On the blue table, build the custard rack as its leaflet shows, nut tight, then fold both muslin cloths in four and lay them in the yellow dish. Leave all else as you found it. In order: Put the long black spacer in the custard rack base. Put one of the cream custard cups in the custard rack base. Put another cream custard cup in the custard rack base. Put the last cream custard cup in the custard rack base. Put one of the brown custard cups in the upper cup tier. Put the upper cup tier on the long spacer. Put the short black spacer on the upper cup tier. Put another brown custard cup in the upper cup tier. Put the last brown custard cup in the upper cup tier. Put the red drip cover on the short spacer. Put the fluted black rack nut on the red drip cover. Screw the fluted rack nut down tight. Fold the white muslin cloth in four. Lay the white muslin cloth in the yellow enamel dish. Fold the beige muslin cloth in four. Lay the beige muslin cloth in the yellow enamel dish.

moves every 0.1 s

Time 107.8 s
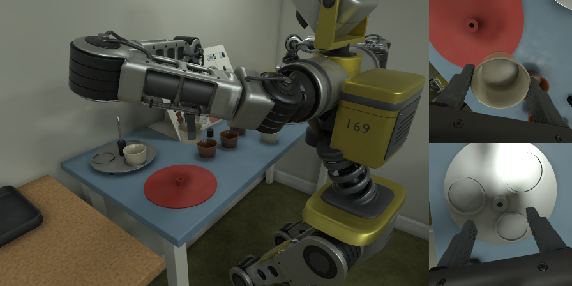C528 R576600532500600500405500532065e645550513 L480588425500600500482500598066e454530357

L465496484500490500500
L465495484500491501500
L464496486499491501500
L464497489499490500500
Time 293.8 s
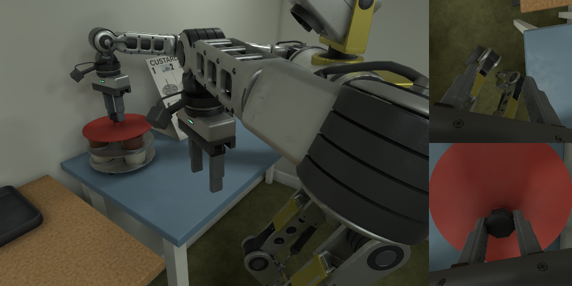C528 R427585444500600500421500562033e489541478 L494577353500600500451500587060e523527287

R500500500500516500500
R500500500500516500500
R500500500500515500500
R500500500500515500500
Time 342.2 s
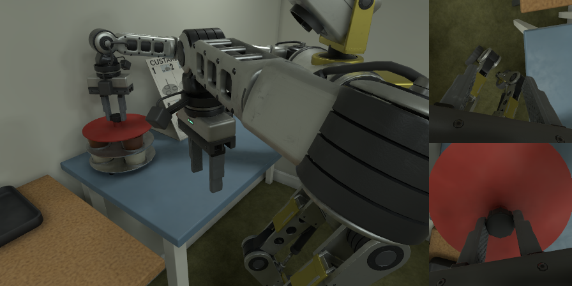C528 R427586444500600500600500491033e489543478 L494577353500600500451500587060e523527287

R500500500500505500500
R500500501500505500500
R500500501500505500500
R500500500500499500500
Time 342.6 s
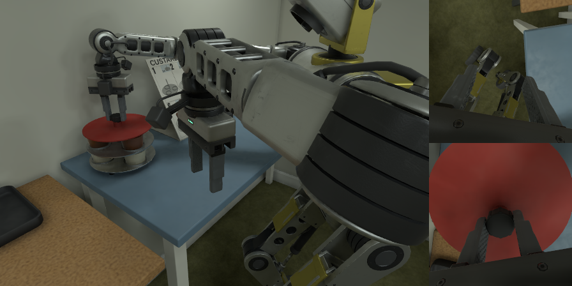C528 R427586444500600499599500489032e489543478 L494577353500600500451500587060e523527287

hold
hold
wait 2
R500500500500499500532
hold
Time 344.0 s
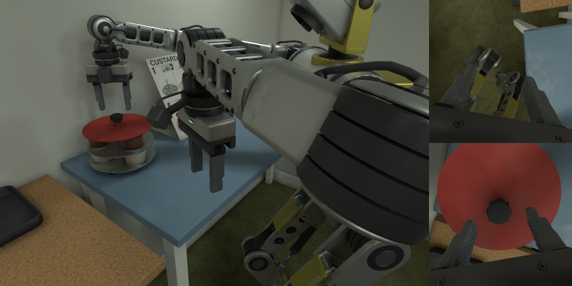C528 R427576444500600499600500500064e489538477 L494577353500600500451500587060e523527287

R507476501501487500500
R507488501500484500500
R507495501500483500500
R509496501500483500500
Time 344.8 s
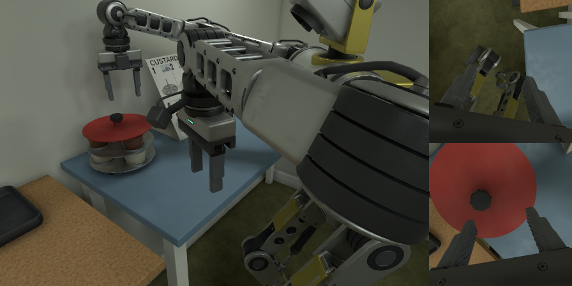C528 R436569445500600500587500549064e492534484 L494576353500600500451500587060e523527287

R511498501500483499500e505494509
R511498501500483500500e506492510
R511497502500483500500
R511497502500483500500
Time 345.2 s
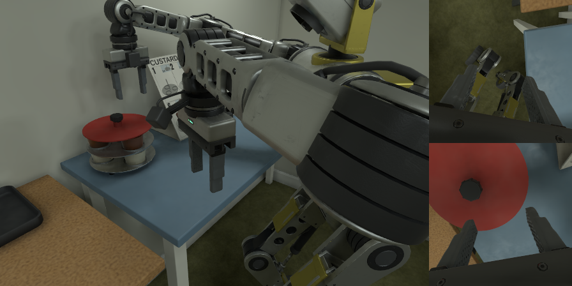C528 R440568445500600500571500570064e495531488 L494577353500600500451500587060e523527287

R511498501500483500500
R511499501500483500500
R511499502500483500500e505495508
R511499502500482499503e507492508
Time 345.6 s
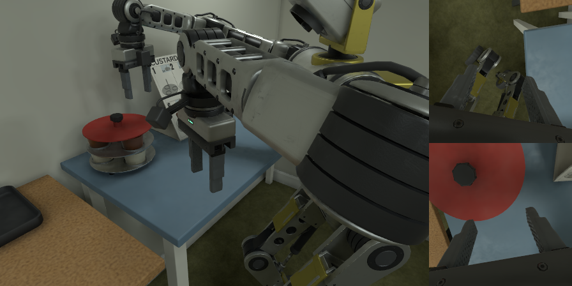C528 R445567446500600500553500585064e497531492 L494577353500600500451500587060e523527287

R511498502500482499500e506495508
R511499502500483500500
R512499503500483500500
R512500503500483500503
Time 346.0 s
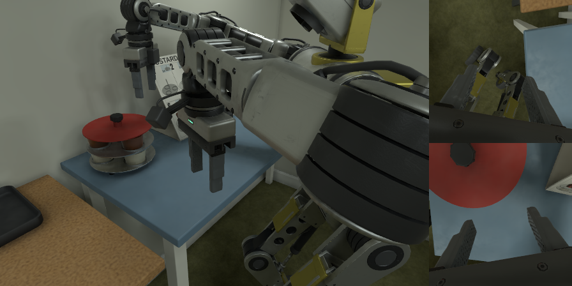C528 R451567447500600500525500597070e499530496 L494577353500600500451500587060e523527287

R511500502500483500500
R511500502500483500500
R511500503500483499500
R512500503500483499505
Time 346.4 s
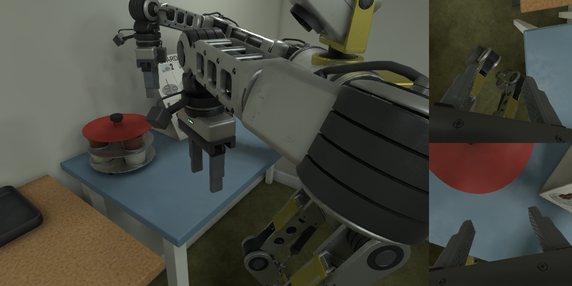C528 R455567448500600500502500600070e501531500 L494577353500600500451500587060e523527287

R512500502500483500500
R511500503500483500500e507497508
R511500503500482500500e507497508
R511500503500482500504e506501508
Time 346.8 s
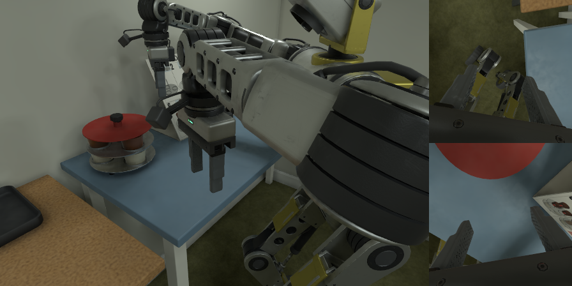C528 R461567449499600500472500596079e504530503 L494577353500600500451500587060e523527287

R512500503500483499500e505502507
R511500503500483499500
R511500502500483500500
R511500502500483500504
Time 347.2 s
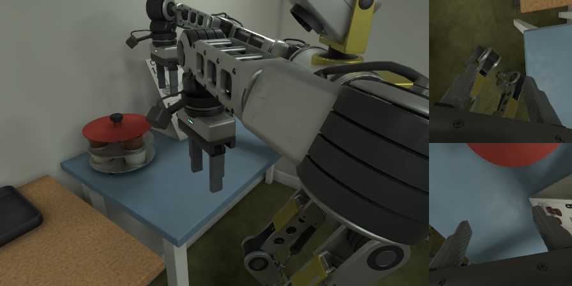C528 R466567450500600500447500585083e506531506 L494577353500600500451500587060e523527287

R511500503500483500500
R511500503500483500500
R512500503500483500500e507496506
R512500502500483499504e509492507
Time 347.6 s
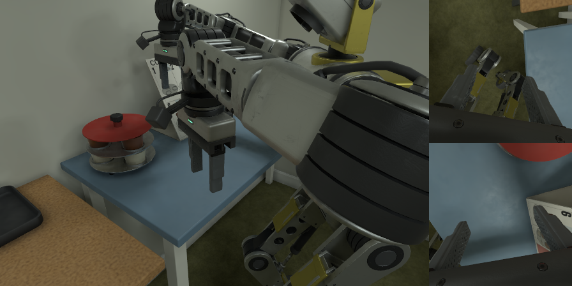C528 R471567452500600500427500568087e509531509 L494577353500600500451500587060e523527287

R511499502499483500500e508495506
R511500503500483500500
R510500503500484500500
R508500502500487499500
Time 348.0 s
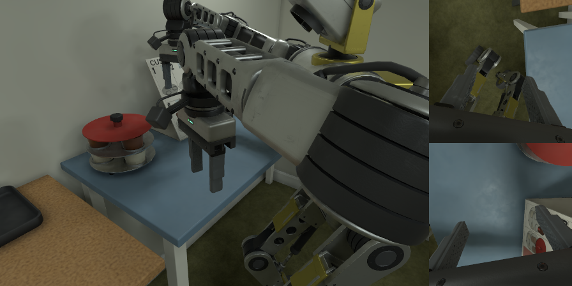C528 R475566453500600500412500548087e512531512 L494577353500600500451500587060e523527287

R507500502500490499500
R505500501500493500503
hold
R500500500500499500500
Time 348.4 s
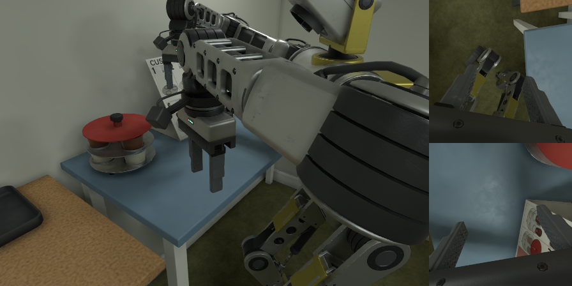C528 R477567453500600500408500540090e513531512 L494577353500600500451500587060e523527287

hold
hold
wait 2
B499500502
B497500510
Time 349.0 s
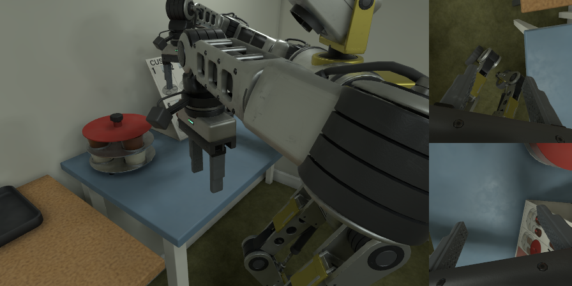C528 R477567452500600500408500539090e512531512 L494577352500600500450500587060e524527287

B494500521
B491500531
R500500499 L501500499 B487500541
B484499550
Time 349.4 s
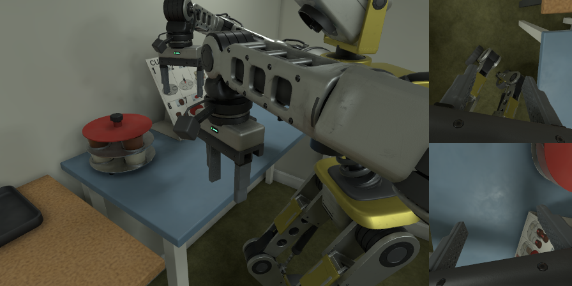C528 R477567442500600500404500529090e507531506 L505577344500600500441500581060e538527283

B482499558
B481499565
B479498570
R500500499 B477498574
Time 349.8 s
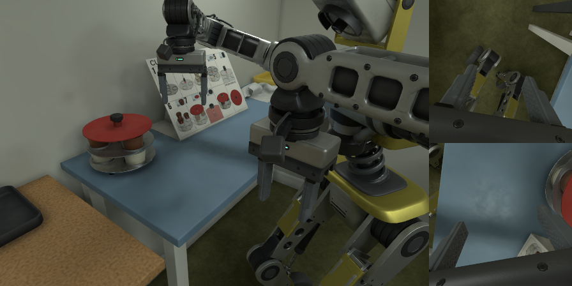C528 R479567425500600500401500512090e496531492 L524577334500600501428500570060e571527279

B476498576
B476499578
B477499577
B478498575
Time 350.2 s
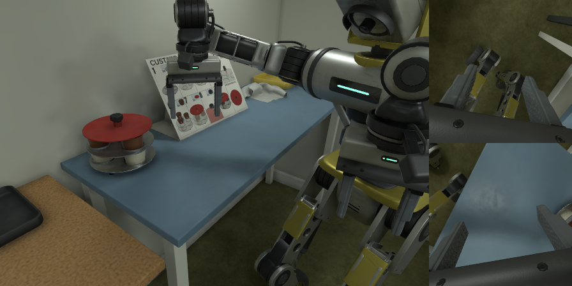C528 R488567400500600500401500485090e488531472 L556577325500600501412500548060e611527283

L500500500 B478498571
R500500501 B480499567
B482499560
B484499553
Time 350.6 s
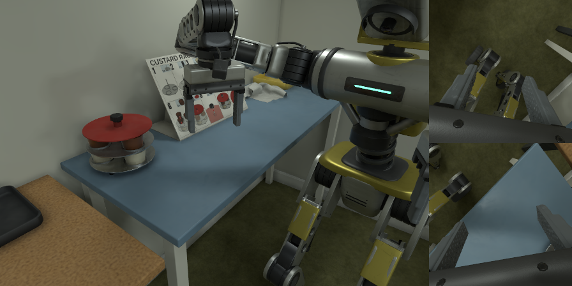C528 R499567385500600500406500466090e484531454 L580577324500600501405500530060e644527295

B486499544
B489500535
L499500500 B493500524
R499500501 B496500514
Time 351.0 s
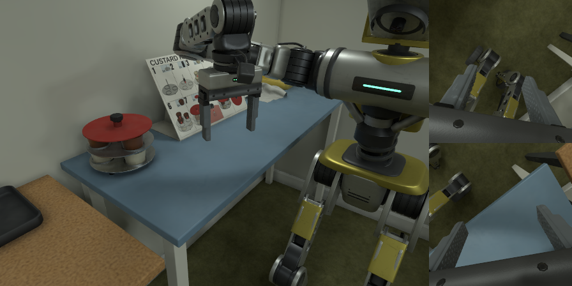C528 R505567378500600500410500457090e484531444 L592577325500600500402500520060e660527304

L498500500 B497500504
B492500500
B481500499
B468500500
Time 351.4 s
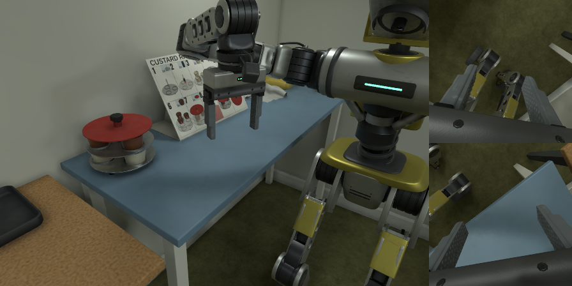C528 R509567382500600500410500457090e486531447 L595577329500600501402500520060e663527307

B457500500
B449500500
B443500500
B439500500
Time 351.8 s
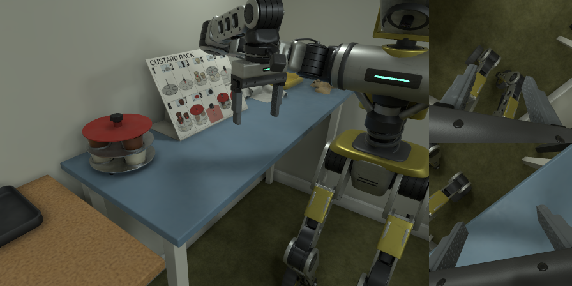C528 R524567400500600500410500457090e500531463 L610577347500600501402500520060e677527324

B437500500
B436500500
B438500500
B443500500
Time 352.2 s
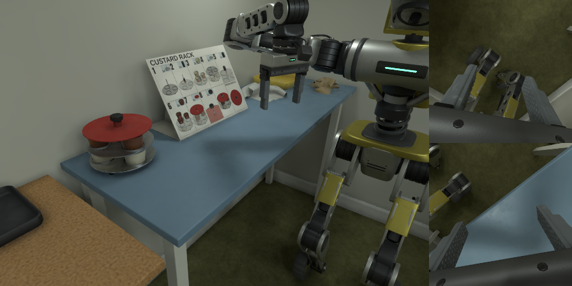C528 R542566422500600500410500457090e518531485 L629577369500600500402500520060e696527345

B450500500
B458500500
B467500500
B478500500
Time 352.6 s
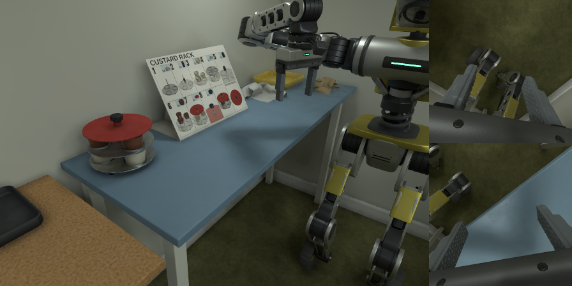C528 R554566435500600500410500457090e531531500 L640576382500600500402500520060e708527360

B490500500
B499500498
R499501499 B501500493
B500500487
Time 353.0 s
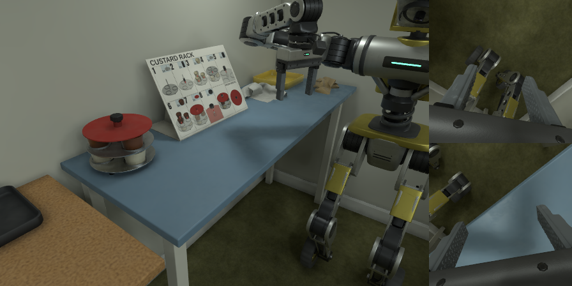C528 R553567437500600500409500458090e533531503 L639577383500600501402500521060e709527361

B500500480
B500500474
B500500469
R500500501 B499500463
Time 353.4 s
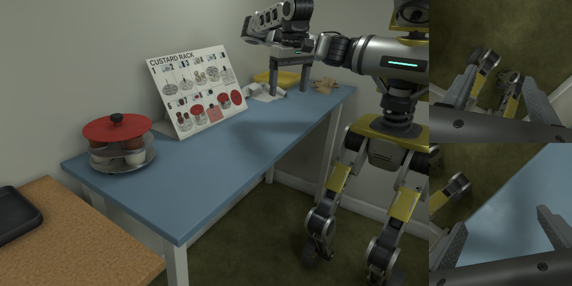C528 R551567444500600500406500465090e535531512 L633577384500600501404500528060e700527358

B499500457
B500500452
L499500500 B500500447
B500500442
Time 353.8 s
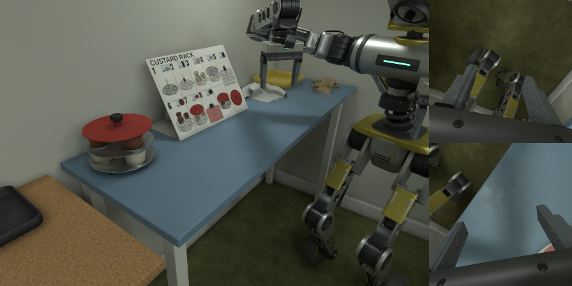C528 R548567460500600500402500479090e542531529 L620577389500600501409500542060e682527353

R500500501 B500500438
B500500434
B500500430
B500500427
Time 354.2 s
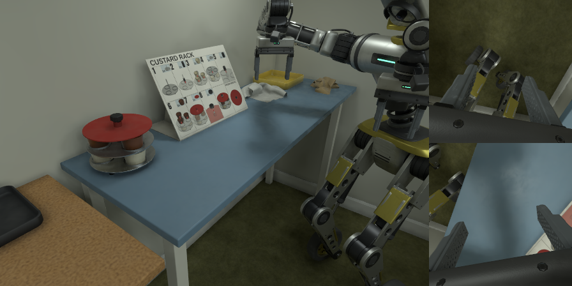C528 R547567486500600500400500502090e555531551 L600577399500600501421500562060e656527350

R500500500500501500500 B500500424
B500500422
B500500420
L500500501 B500500418
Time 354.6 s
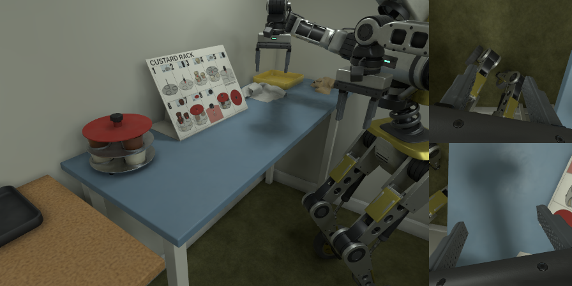C528 R553567512500600500404500527090e576531573 L583577415500600500439500579060e626527353

B500500417
B500500417
B500500417
B500500417
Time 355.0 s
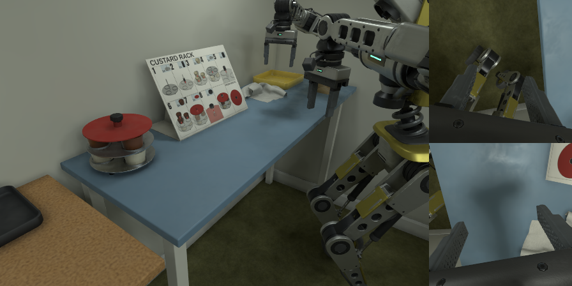C528 R565567537500600500414500551090e604531590 L570577436500600500461500592060e596527365

B500500418
B500500419
B500500421
B500500423
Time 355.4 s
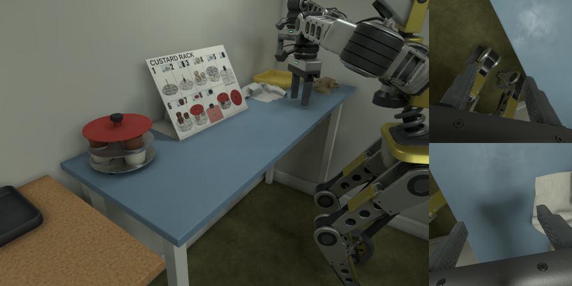C528 R583567557500600500429500570090e634531600 L563577458501600500485500599060e570527383

B500500426
B500500429
B500500432
B500500436
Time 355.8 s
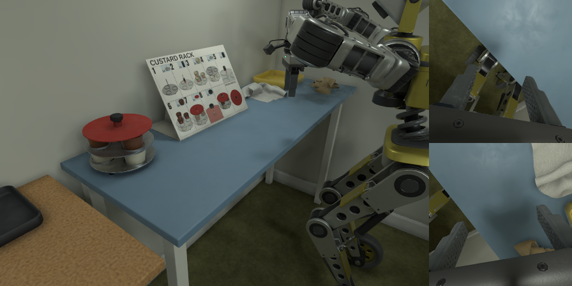C528 R602567571500600500446500584090e662531601 L561577478501600500507500600060e552527404

B500500440
L500500499 B500500445
B500500450
B500500455
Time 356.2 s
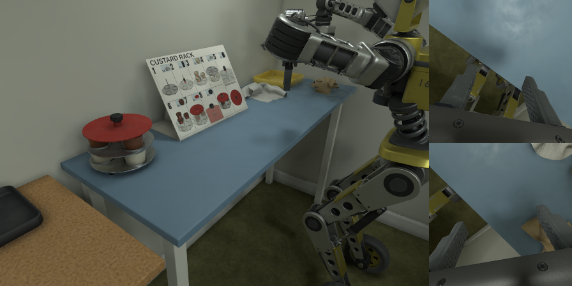C528 R619567578500600500460500592090e683531599 L563577494500600500523500597060e541527423

B500500460
B500500466
B500500472
R499500500 B500500478
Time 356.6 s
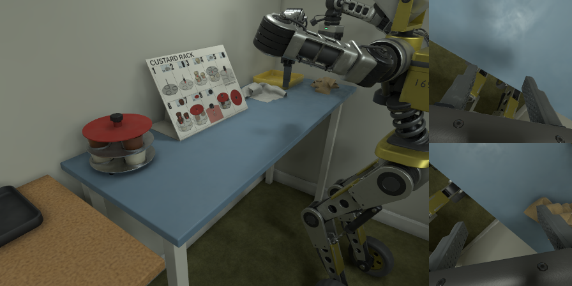C528 R629567582500600500470500595090e696531595 L565577503500600500533500595060e536527436

B500500484
R499500500500499500500 L499500499 B500500490
B501500496
B510500499
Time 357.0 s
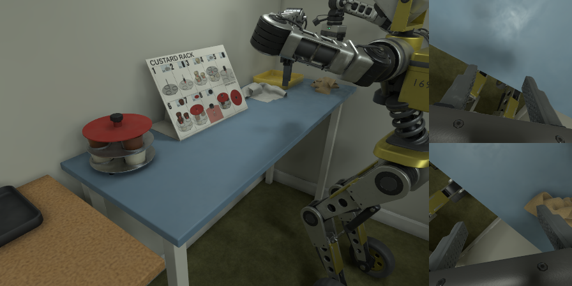C528 R631567582500600500471500596090e700531593 L566577505500600500535500594060e534527440

B525500500
B537500500
B539500500
B530500500
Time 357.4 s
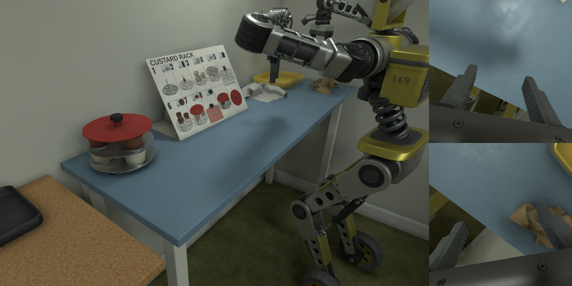C528 R622567593500600500471500596090e691531604 L556577515501600500535500594060e526527450

B514500500
hold
hold
hold
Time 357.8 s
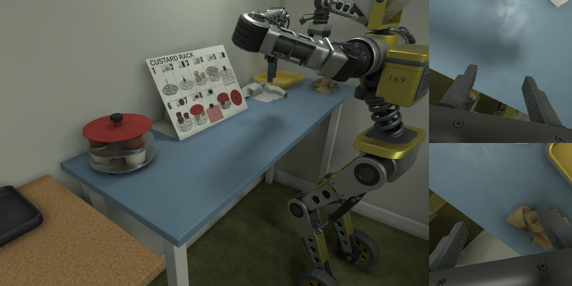C528 R620567595500600500471500596090e689531607 L555577518500600500535500594060e523527453

hold
R500500500
hold
hold
R497500500500496500500
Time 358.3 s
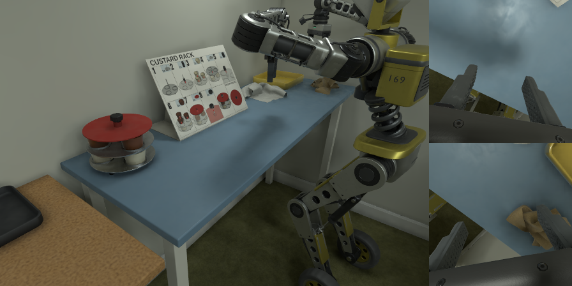C528 R620567595500600500471500596090e689531606 L554577518500600500535500594060e523527453

R494500500500491500500
R491499499500486500500
R490499499500484500503
R489499499500483500500
